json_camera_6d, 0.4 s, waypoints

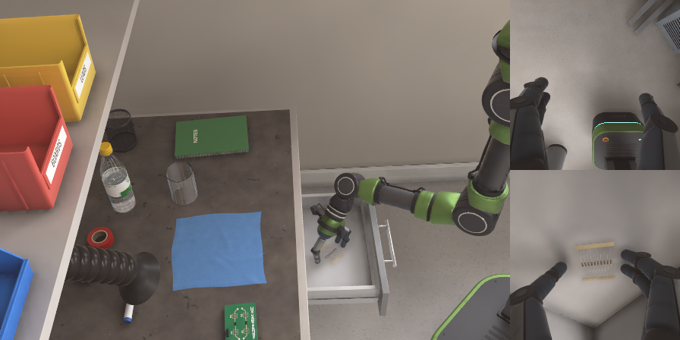R 222 237 1798, 5 71 70, 75 -49 44, 78, tips 0 -50 145, 12 45 146, -12 45 146. L 430 766 1079, 0 74 68, -63 -52 57, 126, tips 0 75 145, 12 -74 147, -12 -74 147. Camera 1976, -7 -69 -72
{"right": {"position": [0.222, 0.237, 1.798], "rotation": [-0.654, -0.508, 0.561, 0.755, -0.487, 0.439], "gripper": 0.078, "thumb": [0.000, -0.050, 0.145], "index": [0.012, 0.045, 0.146], "middle": [-0.012, 0.045, 0.146]}, "left": {"position": [0.430, 0.766, 1.079], "rotation": [-0.773, 0.430, -0.467, -0.635, -0.522, 0.570], "gripper": 0.126, "thumb": [0.000, 0.075, 0.145], "index": [0.012, -0.074, 0.147], "middle": [-0.012, -0.074, 0.147]}}

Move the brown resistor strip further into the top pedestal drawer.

{"right": {"position": [0.223, 0.226, 1.791], "rotation": [-0.653, -0.504, 0.565, 0.755, -0.480, 0.446], "gripper": 0.095, "thumb": [0.000, -0.052, 0.145], "index": [0.012, 0.056, 0.146], "middle": [-0.012, 0.055, 0.147]}, "left": {"position": [0.430, 0.766, 1.079], "rotation": [-0.773, 0.430, -0.467, -0.634, -0.521, 0.571], "gripper": 0.126, "thumb": [0.000, 0.075, 0.145], "index": [0.012, -0.074, 0.147], "middle": [-0.012, -0.074, 0.147]}}
